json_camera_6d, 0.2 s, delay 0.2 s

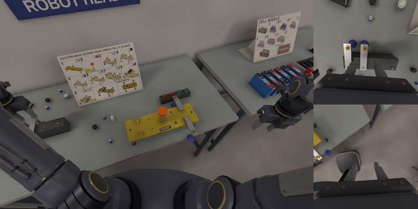R 429 94 583, 0 59 81, 99 10 -7, 50. L -635 60 703, 0 59 81, 95 -25 18, 47. Base. Head 1 54. Camera 1594, 0 -59 -81
{"right": {"position": [0.429, 0.094, 0.583], "rotation": [0.125, -0.800, 0.587, 0.992, 0.100, -0.075], "gripper": 0.050}, "left": {"position": [-0.635, 0.060, 0.703], "rotation": [-0.313, -0.765, 0.562, 0.950, -0.254, 0.183], "gripper": 0.047}, "base": [0.000, 0.000, 0.000], "head": [0.026, 0.938]}

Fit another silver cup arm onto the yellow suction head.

{"right": {"position": [0.430, 0.094, 0.583], "rotation": [0.125, -0.800, 0.587, 0.992, 0.100, -0.074], "gripper": 0.050}, "left": {"position": [-0.641, 0.063, 0.710], "rotation": [-0.335, -0.763, 0.553, 0.942, -0.269, 0.200], "gripper": 0.047}, "base": [0.000, 0.000, 0.000], "head": [0.026, 0.938]}
